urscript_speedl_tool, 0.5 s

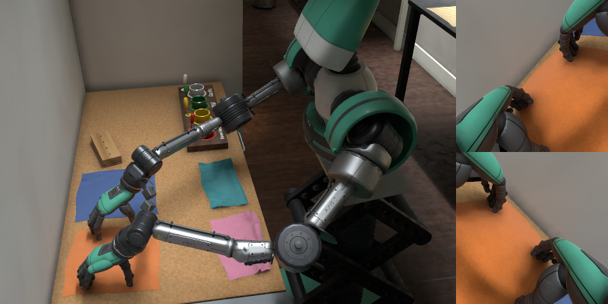R -312 948 1036, -1 100 0, -94 -1 -34, 79, tips 15 0 125, 21 94 125, 4 94 125, -12 95 122, -28 96 107. L -297 949 865, -1 100 0, 99 1 -15, 80, tips 15 1 124, 21 -94 125, 4 -94 125, -13 -95 122, -27 -92 108. Base. Camera 1763, -1 56 83, 100 1 0

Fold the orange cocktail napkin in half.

speedl(in_tool([0.000, 0.000, 0.001, 0.01, 0.00, 0.00]), a=5) # right
rq_move(100) # right
set_thumb([0.000, 0.037, 0.002]) # right
set_index([0.000, -0.020, 0.003]) # right
set_middle([-0.001, -0.012, 0.001]) # right
set_ring([0.000, -0.012, 0.000]) # right
set_little([0.000, -0.010, 0.004]) # right
speedl(in_tool([0.000, -0.001, -0.001, 0.00, 0.00, 0.00]), a=5) # left
rq_move(64) # left
set_thumb([-0.001, -0.005, -0.001]) # left
set_index([0.000, 0.012, 0.000]) # left
set_middle([-0.001, 0.011, 0.000]) # left
set_ring([0.000, 0.008, 0.000]) # left
set_little([0.002, 0.019, 0.005]) # left
set_base([0.000, 0.000, 0.000])
